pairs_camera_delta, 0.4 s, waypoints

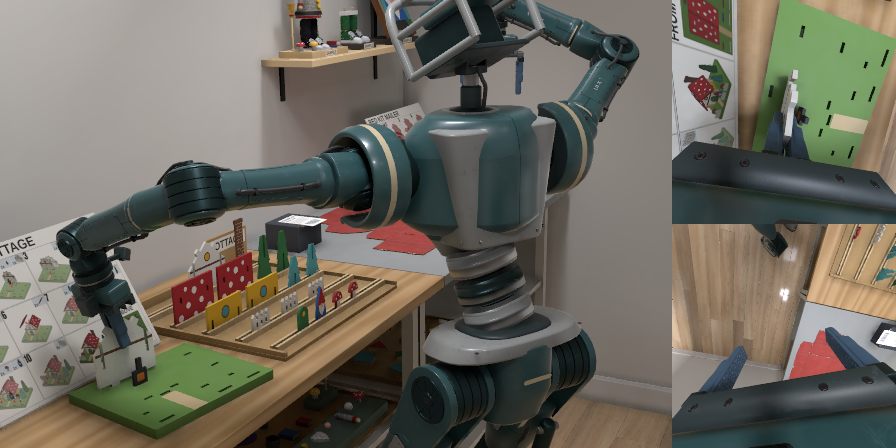R 353 -306 2066, 4 96 27, -100 1 8, 110. L -389 210 1642, 25 88 40, 78 6 -62, 6. Base. Camera 1510, -3 -97 -26

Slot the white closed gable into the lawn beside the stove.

R: position x=+0 y=+0 z=+0 | L: position x=+5 y=+7 z=-3 rotation rx=+3.0 ry=-1.0 rz=+3.2 grip=-5 | base forward=+0 left=+0 turn_left=+0.0
